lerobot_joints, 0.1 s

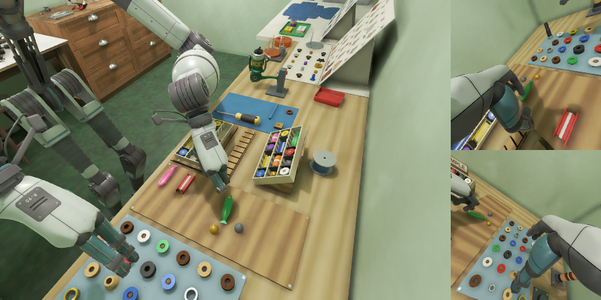R joints 26 34 2 129 30 -93 19, 583 -333 171, 0 0 -100, 100 0 0, 119, tips 21 -14 152, 30 130 154, 6 130 155. L joints 59 27 -59 107 27 -70 32, 659 -54 54, 3 -1 -100, -85 52 -3, 20, tips 24 -30 134, 25 -86 135, 9 -54 92. Torso joints 494. Base. Camera 876 -366 582, -33 60 -73, 89 45 -3
{"right_j1.pos": 26.1, "right_j2.pos": 34.4, "right_j3.pos": 2.5, "right_j4.pos": 129.4, "right_j5.pos": 30.1, "right_j6.pos": -92.9, "right_j7.pos": 19.4, "right_grip.pos": 100, "right_thumb_x.pos": 21.3, "right_thumb_y.pos": -13.6, "right_thumb_z.pos": 151.9, "right_index_x.pos": 29.9, "right_index_y.pos": 129.6, "right_index_z.pos": 153.6, "right_middle_x.pos": 5.8, "right_middle_y.pos": 130.3, "right_middle_z.pos": 154.5, "left_j1.pos": 59.1, "left_j2.pos": 26.9, "left_j3.pos": -58.8, "left_j4.pos": 107.3, "left_j5.pos": 26.5, "left_j6.pos": -69.8, "left_j7.pos": 32.1, "left_grip.pos": 17, "left_thumb_x.pos": 24.3, "left_thumb_y.pos": -29.7, "left_thumb_z.pos": 133.6, "left_index_x.pos": 25.1, "left_index_y.pos": -86.2, "left_index_z.pos": 135.4, "left_middle_x.pos": 8.9, "left_middle_y.pos": -54.1, "left_middle_z.pos": 92.4, "t1.pos": 493.7, "forward.pos": 0.0, "left.pos": 0.0, "turn_left.pos": 0.0}

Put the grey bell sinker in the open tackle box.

{"right_j1.pos": 26.1, "right_j2.pos": 34.4, "right_j3.pos": 2.6, "right_j4.pos": 129.4, "right_j5.pos": 30.3, "right_j6.pos": -92.9, "right_j7.pos": 19.4, "right_grip.pos": 100, "right_thumb_x.pos": 21.2, "right_thumb_y.pos": -13.5, "right_thumb_z.pos": 151.9, "right_index_x.pos": 30.0, "right_index_y.pos": 129.5, "right_index_z.pos": 153.6, "right_middle_x.pos": 5.7, "right_middle_y.pos": 130.2, "right_middle_z.pos": 154.5, "left_j1.pos": 65.4, "left_j2.pos": 23.4, "left_j3.pos": -60.4, "left_j4.pos": 95.6, "left_j5.pos": 38.4, "left_j6.pos": -61.1, "left_j7.pos": 17.2, "left_grip.pos": 17, "left_thumb_x.pos": 24.4, "left_thumb_y.pos": -29.8, "left_thumb_z.pos": 133.8, "left_index_x.pos": 25.1, "left_index_y.pos": -86.9, "left_index_z.pos": 135.4, "left_middle_x.pos": 8.9, "left_middle_y.pos": -54.3, "left_middle_z.pos": 92.2, "t1.pos": 493.6, "forward.pos": 0.1, "left.pos": 0.0, "turn_left.pos": 0.0}
